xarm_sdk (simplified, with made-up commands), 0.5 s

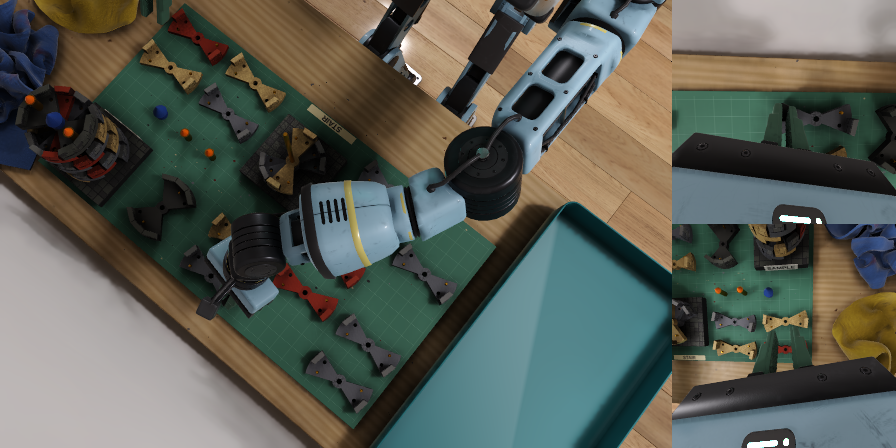R 482 -289 160, 42 9 -90, 20 -98 0, 18. L 748 68 40, 42 -9 -90, -21 -98 0, 7. Base. Camera 689 250 1080, -14 -12 -98, -63 77 -1
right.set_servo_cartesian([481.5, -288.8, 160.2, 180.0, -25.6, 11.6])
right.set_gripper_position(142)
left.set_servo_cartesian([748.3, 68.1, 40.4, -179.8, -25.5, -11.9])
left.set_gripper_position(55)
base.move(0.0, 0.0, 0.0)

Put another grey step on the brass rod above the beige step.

right.set_servo_cartesian([481.2, -288.8, 160.5, 179.9, -25.6, 11.6])
left.set_servo_cartesian([695.8, 63.2, 131.0, -180.0, -25.6, -24.0])
left.set_gripper_position(1)
base.move(-0.2, -0.1, 0.0)
